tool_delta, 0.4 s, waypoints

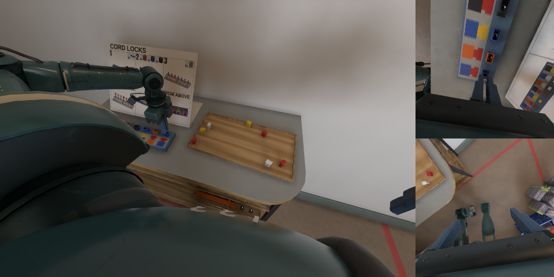R 336 249 51, 0 100 0, 77 0 -64, 110. L -171 454 461, 1 100 -1, 27 1 96, 8. Base. Head 40 48. Camera 1281, 0 74 67, 100 0 0

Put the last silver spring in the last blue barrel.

L500500506500500500492
